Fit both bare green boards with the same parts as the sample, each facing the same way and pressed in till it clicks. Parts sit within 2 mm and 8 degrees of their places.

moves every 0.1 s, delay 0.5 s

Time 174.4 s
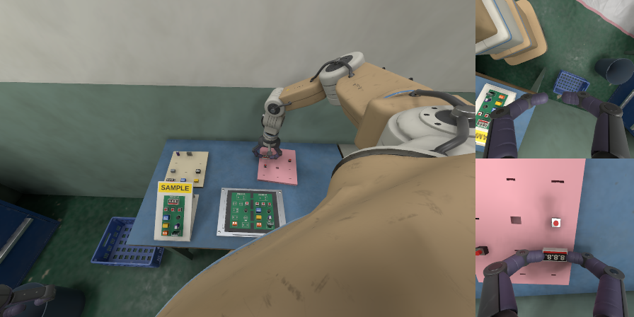C553 R534659373500600500401500515030t500477629i500523630e566551348 L397616242500600499408500462019t500518630i500483630e376522199 E460553

R491499442500496500500
R491499440500496500500
R491499441499496500500
R492498444499497500500e483506503
R493500450499497500500
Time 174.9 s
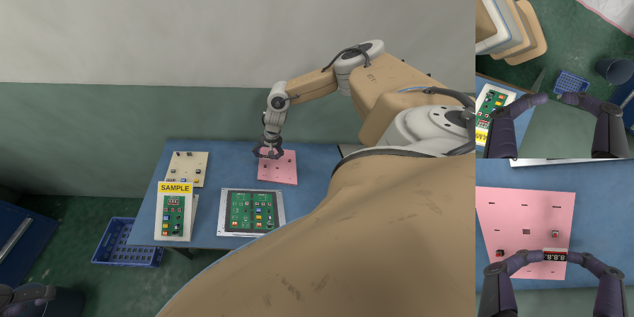C553 R532653361500600500401500512030t500477629i500523630e572547347 L397616242500600499408500462019t500518630i500483630e376522199 E460553

R494507462
R497513477500499500500
R499515488500499500500
R501512496
R501506499
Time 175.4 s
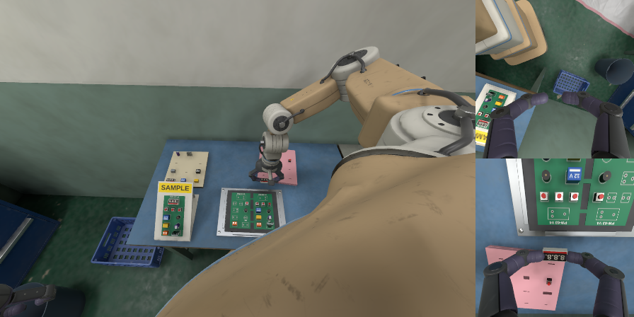C553 R527653331500600500400500505030t500477629i500523630e566551348 L397616242500600499408500462019t500518630i500483630e376522199 E460553

hold
hold
hold
hold
hold
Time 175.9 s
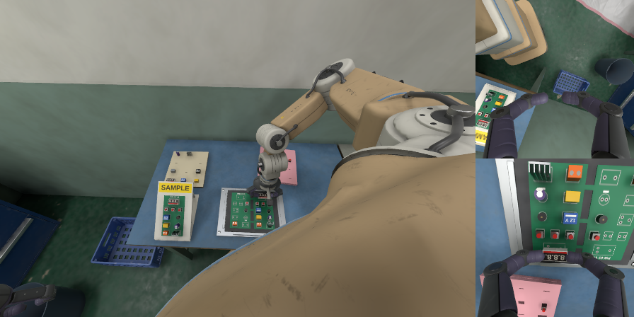C553 R526659322500600500400500503030t500477629i500523630e562557347 L397616242500600499408500462019t500518630i500483630e376522199 E460553

R501499500
hold
hold
hold
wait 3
R501500498501500500500
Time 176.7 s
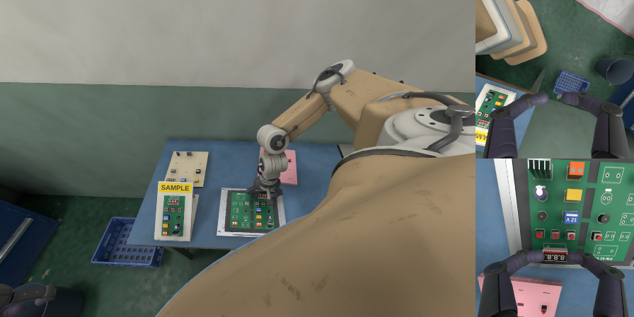C553 R526659322500600500400500503030t500477630i500523630e562557347 L397616242500600500408500462019t500518630i500483630e376522199 E460553

R501501498502500499500
R501502498
R500502499
R500502499
R500502500
R501501500
R501500499
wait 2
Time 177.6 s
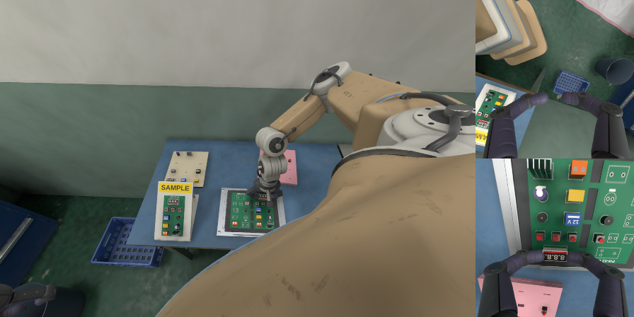C553 R526661322501600502400501503030t500477630i500523630e561558347 L397616242500600500408500462019t500518630i500483630e377522199 E460553

R500501499
R500504499
R501505499
R501506499
hold
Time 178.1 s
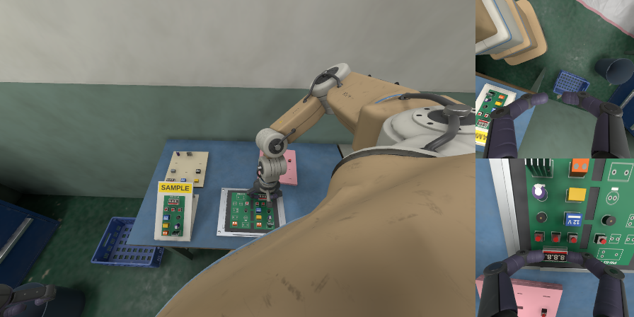C553 R526662322501600502400501503030t500477630i500523630e561559347 L397616242500600500408500462019t500518630i500483630e377522199 E460553

hold
R501501499
R501498499
R501498499
R501498499
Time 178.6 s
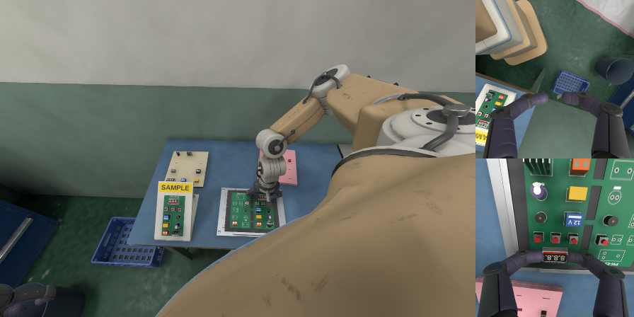C553 R526663323501600502400501503030t500476629i500523629e561559347 L397616242500600500408500462019t500518630i500483630e377522200 E460553

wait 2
Rt500511495i500481491
Rt500503499i500495499
Rt500498500i500501500
Rt500496500i500503500
Rt500494500i500505500
Rt500494500i500505500
Rt500497500
Ri500502500
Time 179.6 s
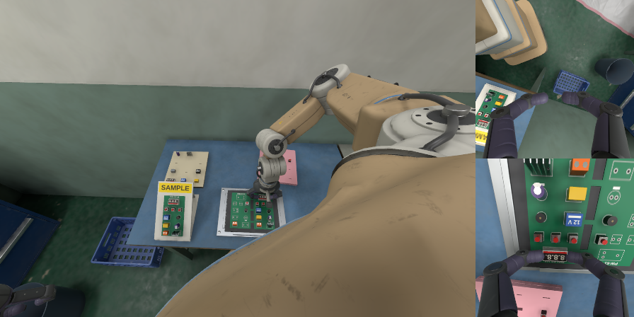C553 R526662322501600502400501503032t500476630i500524631e561559347 L397616242500600500408500462019t500518630i500483630e377522199 E460553

hold
hold
hold
R500498499
R500495499
R500486499
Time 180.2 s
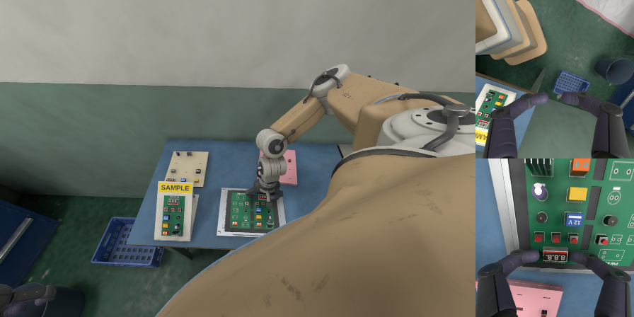C553 R526662322501600502400501503043t500470630i500530630e561559347 L397616242500600500408500462019t500518630i500483630e376522199 E460553

R502478500500499500500
R504477504500496500500
R509481511500490500500
R519489523500479500500e527481499
R528496535500468500500e538483494
R536499546499458500500e544484489
R540499551499453500500
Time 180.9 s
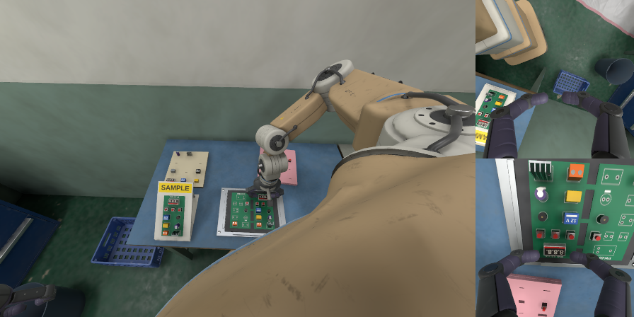C553 R527656322500600502400500502043t500470630i500530630e563555348 L397616242500600499408500462019t500518630i500483630e377522199 E460553

R542499553500451500500
R541499552500452499500
R538498549500455499500
R532499541501461499500
R523501529501472499500
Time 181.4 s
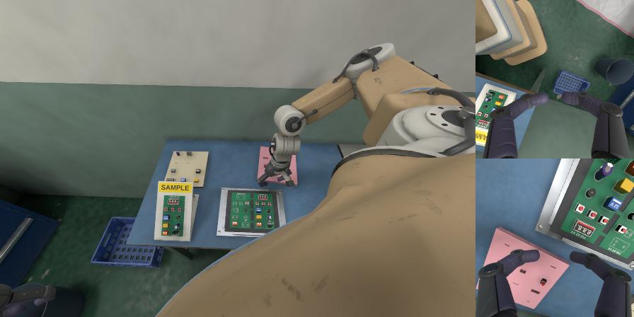C553 R540652340499600500413500450043t500470630i500530630e583546344 L397616242500600500408500462019t500518630i500483630e376522199 E460553

R513502517501483499500
R505501506501492500500
hold
hold
hold
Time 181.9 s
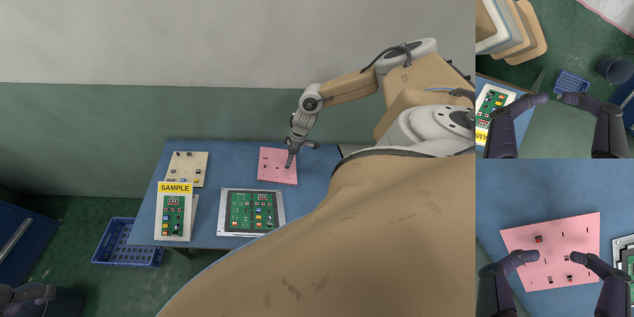C553 R559653366500600499475499403043t500470630i500530630e589544341 L397616242500600499408500462019t500518630i500483630e376522199 E460553

hold
Rt500504500i500498500
Rt500512500i500488500
hold
R500498499t500501500i500497499
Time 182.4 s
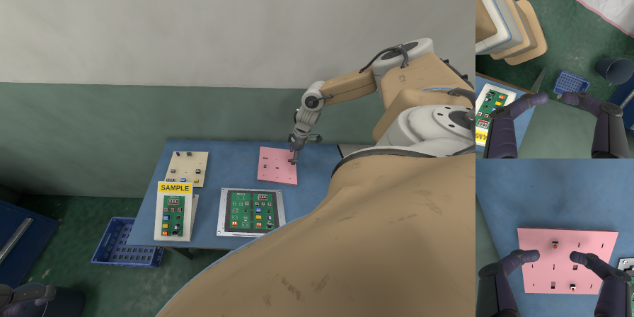C553 R561654369500600500486500401043t500470630i500530630e588544341 L397616242500600499408500462019t500518630i500483630e376522199 E460553

Rt500495500i500501500
Rt500499500i500497500
hold
Rt500505500
Rt500506498i500493497
Rt500501500i500499500
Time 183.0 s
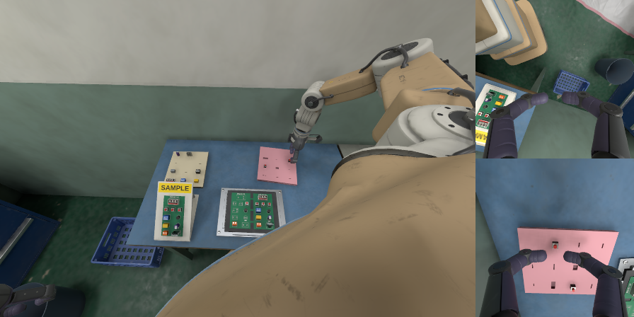C553 R561654369500600500486500401026t500478630i500521630e588544341 L397616242500600499408500462019t500518630i500483630e376522199 E460553

Rt500502499i500495498
Rt500498502i500502502
Rt500501501
hold
hold
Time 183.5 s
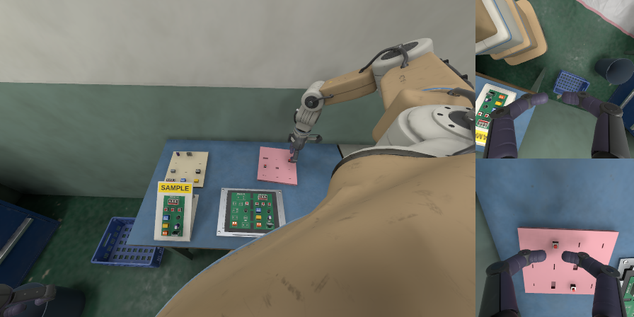C553 R561654369500600500486500401017t500482629i500516629e588544341 L397616242500600499408500462019t500518630i500483630e376522199 E460553

R499506498i500501500
R499514497500501499500
R499517497
R499515499501501500500
R500510499e497511500
R500505498e499508499
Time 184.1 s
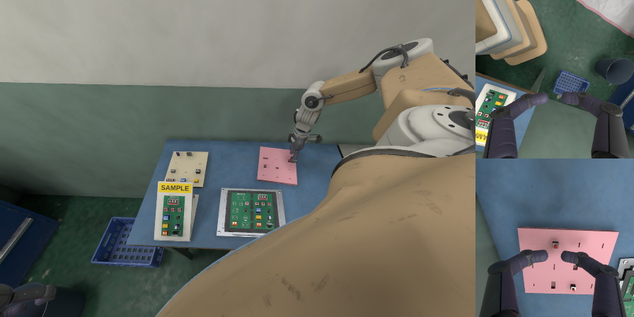C553 R561655369500600500485500401018t500482630i500517631e588545341 L397616242500600499408500462019t500518630i500483630e376522199 E460553

Re499504500
hold
R500498499
hold
Rt500505500i500495500
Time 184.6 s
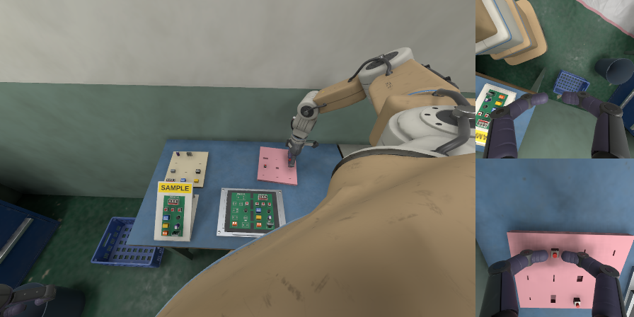C553 R561662369501600500484500401019t500482630i500517631e585550342 L397616242500600499408500462019t500518630i500483630e376522199 E460553

hold
Ri500495500
Rt500503500i500495500
Rt500499499i500499499
Rt500505496i500490494
Rt500511492i500481487
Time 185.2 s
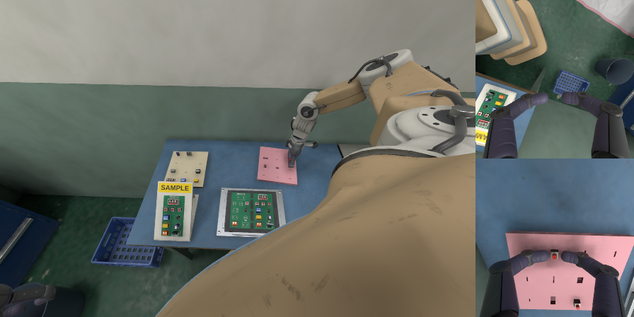C553 R561662369500600500484500401012t500486630i500514631e585550342 L397616242500600499408500461019t500518630i500483630e376522199 E460553

Rt500516489i500476482
Rt500515490i500477483
Rt500516490i500476483
hold
hold
Ri500475482
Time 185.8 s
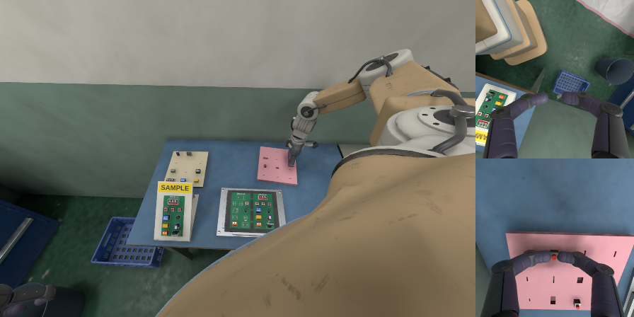C553 R561662369500600500484500401007t500487629i500511629e585550342 L397616242500600499408500462019t500518630i500483630e376522199 E460553

R500497499
R500488499
R499478498
R496476495
R492478490500499500500
R480487480
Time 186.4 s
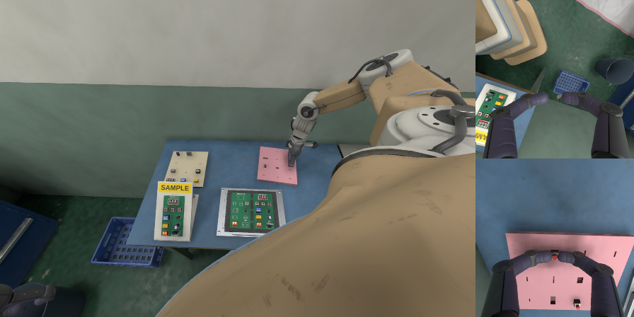C553 R561662369500600500484500401006t500488629i500511630e585549342 L397616242500600499408500462019t500518630i500483630e376522199 E460553

R466494469500498500500
R455498459499497499500
R448498452499496500500
R447499450500496500500e459509515
R448499450500497500500e451509515
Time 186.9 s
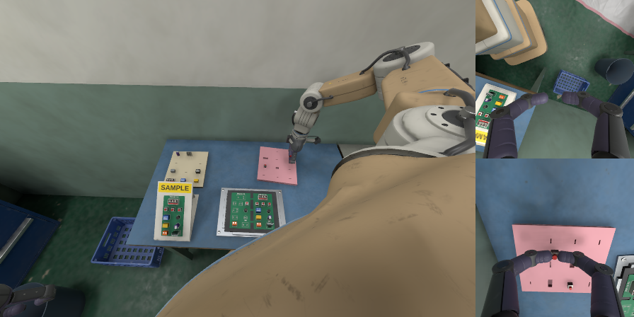C553 R557652365500600501485501401006t500488629i500511630e589545341 L397615242500600499408500462019t500518630i500483630e376522199 E460553

R446498449499497500500e442511513
R446499449499497500500e436514508
R450499454500497500500e436513502
R455500458500497501500e440513495
R467506468e455513492
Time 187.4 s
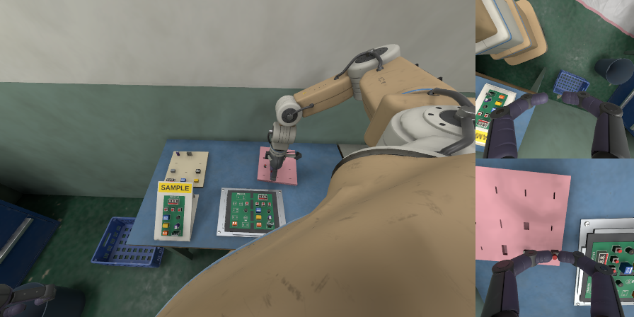C553 R531653341501600501491501400006t500488629i500511630e572549347 L397616242500600499408500462019t500518630i500483630e376522199 E460553

R480513479499499500500
R492515491
R498512498
R502506500
hold
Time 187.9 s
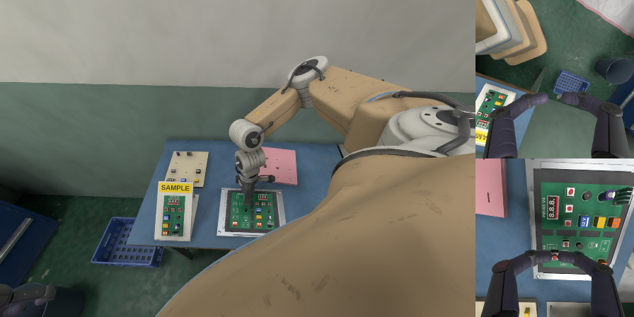C553 R506654318500600501496501400006t500488629i500511630e541556347 L397616242500600500408500462019t500518630i500483630e377522199 E460553

R501499499
hold
hold
hold
hold
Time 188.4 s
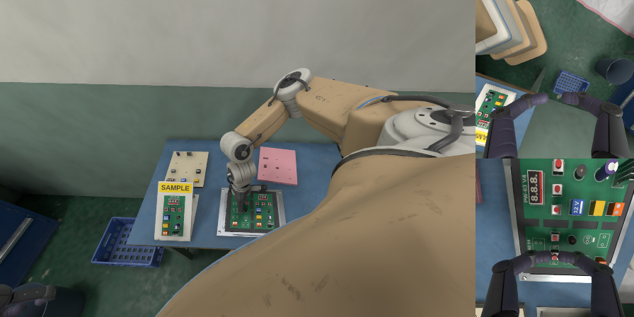C553 R504659316501600500497500400006t500488629i500511630e538560345 L397616242500600500408500462019t500518630i500483630e377522199 E460553

hold
R501501500
R501503500
R501503500
R501502499
R501502499
R501503499
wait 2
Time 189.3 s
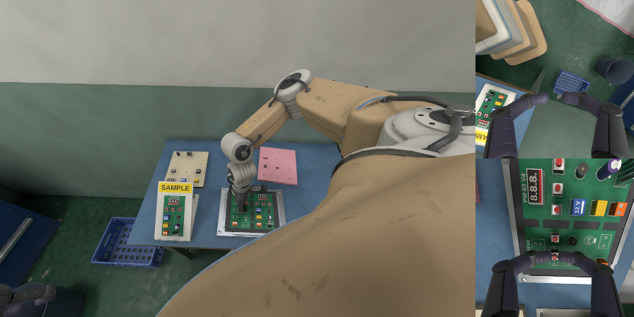C553 R504661316501600500497500400006t500488629i500511630e538561345 L397616242500600500408500462019t500518630i500483630e377522199 E460553

hold
hold
hold
hold
hold
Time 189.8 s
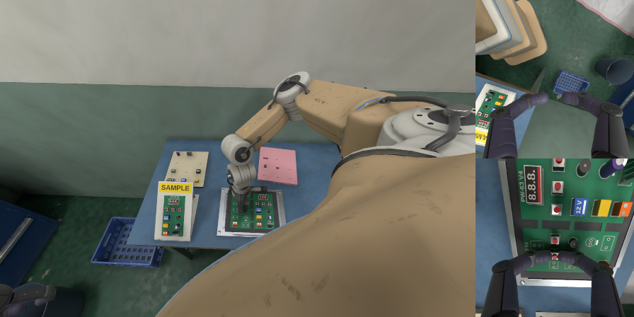C553 R504662316501600500497500400006t500488629i500511630e538562344 L397616242500600500408500462019t500518630i500483630e377522199 E460553

R502502500
R502504500
R502505499
R502507499
Rt500515491i500475481
R502505499t500515491i500475483
R502502500
R502499500
R502499500
hold
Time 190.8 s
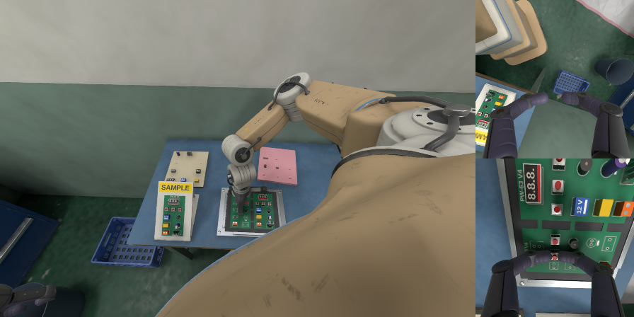C553 R504663316501600500497500400007t500488628i500511629e538563345 L397616242500600500408500462019t500518630i500483630e377522200 E460553

hold
Rt500508495i500486492
R502499499t500500499i500499500
Rt500498500i500502500
Rt500496500i500504500
Rt500496500i500505500
R501499500
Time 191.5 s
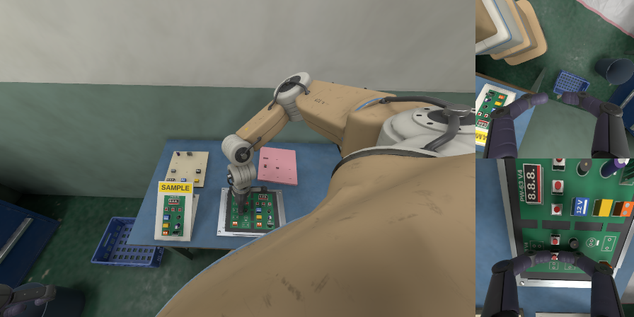C553 R504662316501600500497500400007t500487629i500511630e539563344 L397616242500600500408500462019t500518630i500483630e377522199 E460553

hold
Ri500502500
hold
R500498499
R501492499
R501482499
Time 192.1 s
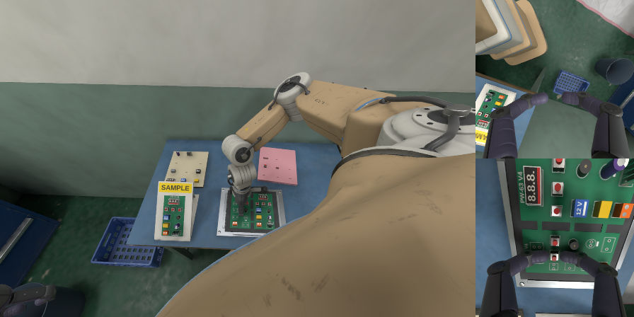C553 R504663316501600500497500400017t500482629i500516630e539563344 L397616242500600500408500462019t500518630i500483630e377522199 E460553

R502477502t500500501
R504476505
R510482514500501500500
R517492526500502500500
R525498537500503500500
R530499546500503500500e542488504
R533499551500503500500e542485502
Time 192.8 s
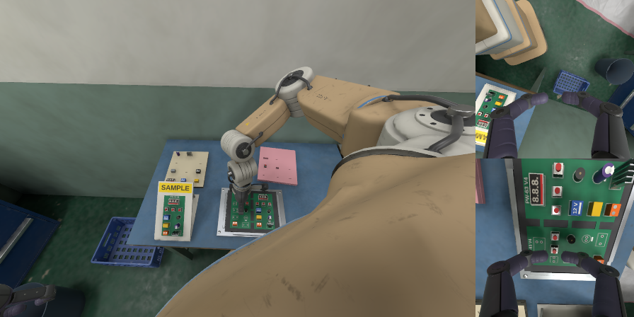C553 R505655317500600500497500400018t500482629i500517630e540557346 L397616242500600500408500462019t500518630i500483630e377522199 E460553

R534499552501504500500
R532498549501504501500
R530499545501503501500
R525500536501503500500
R516502524
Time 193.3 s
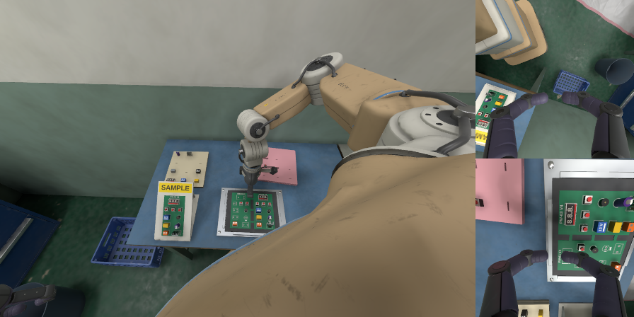C553 R516652335500600500492500400018t500482630i500517630e560551349 L397616242500600500408500462019t500518630i500483630e377522199 E460553

R509502513
hold
hold
hold
hold
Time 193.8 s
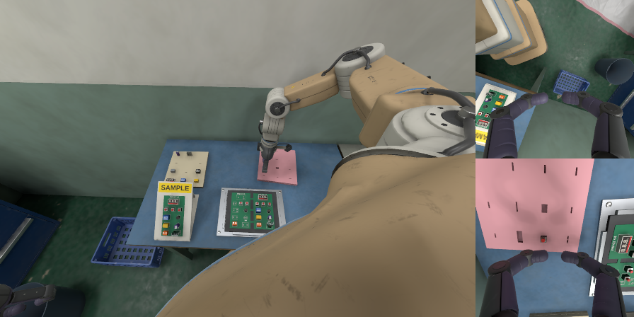C553 R531653359499600500486500401018t500482630i500517630e572548347 L397616242500600500408500462019t500518630i500483630e376522199 E460553

hold
R499499499
hold
R499498498
hold
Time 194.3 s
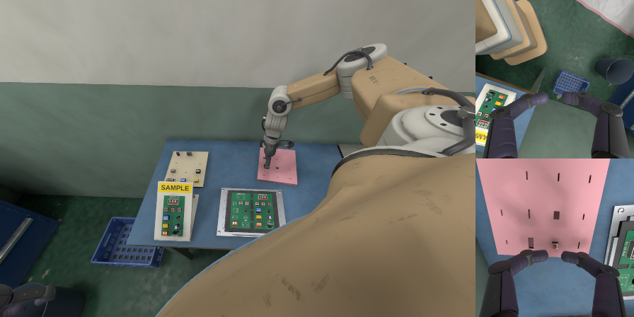C553 R532653361500600501486501401018t500482630i500517630e572548347 L397616242500600499408500462019t500518630i500483630e376522199 E460553

hold
hold
hold
hold
R500506500499501500500
R500514500499502500500
